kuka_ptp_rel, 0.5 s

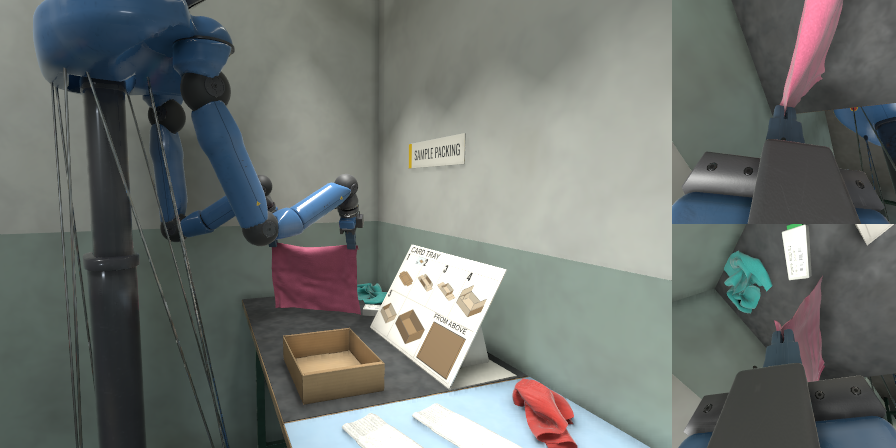R joints -5 16 101 16 -95 57, 587 -107 258, 32 31 -90, -65 -61 -45, 2. L joints -37 -4 125 -29 -114 -23, 393 100 258, 32 30 -90, -65 -61 -44, 3. Torso joints 823. Base. Camera -213 -1199 462, 56 83 -10, 83 -56 -1

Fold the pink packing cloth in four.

R: GRIP(3.2)
L: PTP_REL {A1 -0.13, A2 -0.06, A3 0.02, A4 -0.02, A5 -0.01, A6 0.12}
L: GRIP(3.2)
SET_torso({t1 6.7})
